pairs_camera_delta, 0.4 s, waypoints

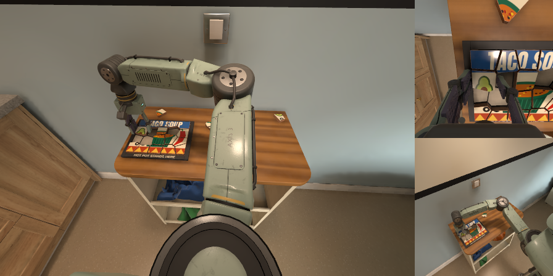R -277 -42 650, 0 67 74, 100 5 -4, 53. Base. Camera 1341, 0 -66 -75

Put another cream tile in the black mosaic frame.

position x=+0 y=-9 z=-9 grip=-7
